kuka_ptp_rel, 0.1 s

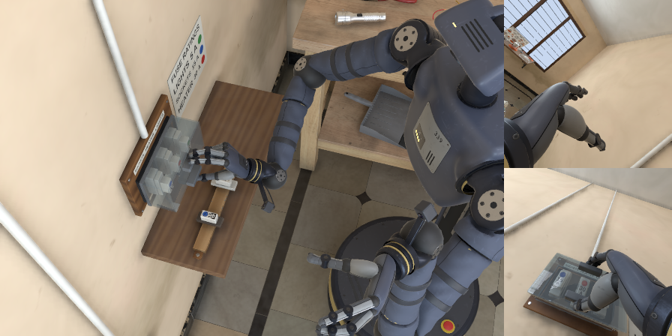R joints 45 32 -80 88 -80 -80 117, 645 -149 220, 99 -13 -1, 1 0 100, 79, tips 14 0 125, 23 94 125, 6 94 125, -10 42 56, -22 41 51. L joints 50 24 5 139 -7 -90 95, 497 351 594, 98 -18 13, -15 -97 -21, 96, tips 15 12 123, 21 -106 124, 4 -106 125, -13 -107 122, -28 -104 102. Torso joints 772. Base. Camera 636 643 1480, -9 -51 -85, -97 23 -4

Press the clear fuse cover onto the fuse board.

R: PTP_REL {A1 0.16, A2 -0.05, A3 0.10, A4 -0.47, A5 0.06, A6 0.26, A7 0.37}
R: GRIP(64.5)
